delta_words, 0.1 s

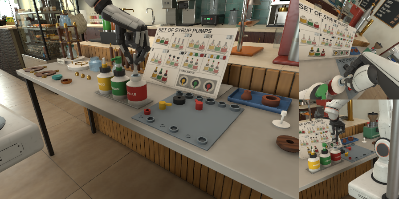R -66 161 730, 2 100 1, 100 -2 0, 1, tips 21 55 176, 33 76 178, 9 78 178, -14 60 82, -31 58 74. Base. Camera 338, -2 41 91, 100 4 0

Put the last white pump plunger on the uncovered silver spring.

R down 3 tipright 1 close 1t499504499i500498499m500496498r500501499l501500500 B500500500
